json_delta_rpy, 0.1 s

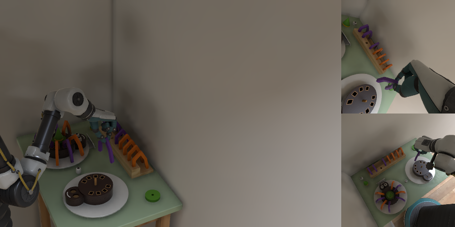R 391 -348 228, -2 -25 -97, 96 -26 5, 0, tips 15 36 124, 16 56 125, 7 44 63, -10 42 56, -22 42 51. Base. Camera -668 -1060 1156, 77 35 -54, 45 -89 7

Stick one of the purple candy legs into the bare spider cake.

{"arm": {"position": {"x": -23.0, "y": -9.6, "z": -10.8}, "rotation": {"roll": 0.2, "pitch": 0.1, "yaw": -6.3}, "grip": 0.01}}
